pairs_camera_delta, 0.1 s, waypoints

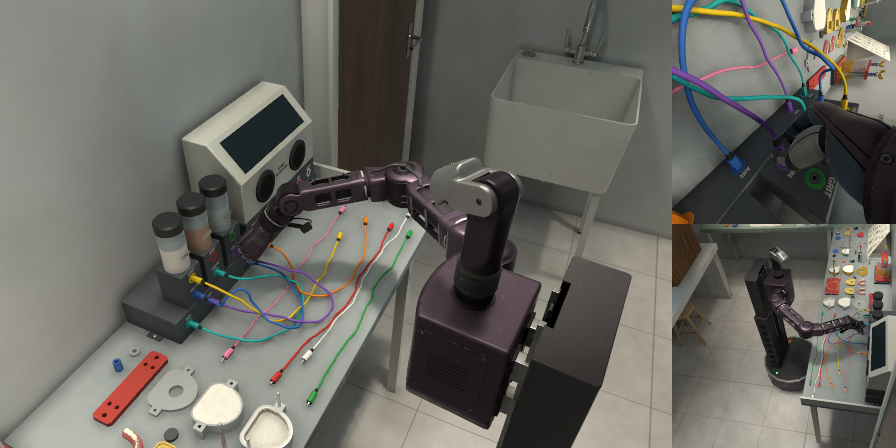R -219 77 1373, -48 31 82, -42 74 -52, 2, tips 14 29 104, 13 51 105, 6 38 52, -9 36 47, -18 35 43. Base. Camera 1012, 0 -79 -62

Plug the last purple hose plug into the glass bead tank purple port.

position x=-2 y=+0 z=+2 rotation rx=-0.1 ry=+0.3 rz=+0.5 grip=-2 thumb thumb_x=+2 thumb_y=+13 thumb_z=-5 index index_x=+2 index_y=-12 index_z=-4 middle middle_x=+0 middle_y=+0 middle_z=+0 ring ring_x=+0 ring_y=+0 ring_z=+0 little little_x=+1 little_y=-1 little_z=+1 | base forward=+0 left=+0 turn_left=+0.0
